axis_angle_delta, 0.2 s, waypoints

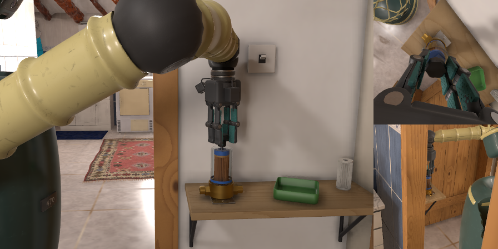R 565 239 990, 1 -1 -100, 71 70 1, 33. Camera 665 -703 1194, -20 96 -18, 98 20 0

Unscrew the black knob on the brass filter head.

position: -0.1 0.2 0.3; rotation: -0.01 0.04 1.00 27.5; gripper: 2.4
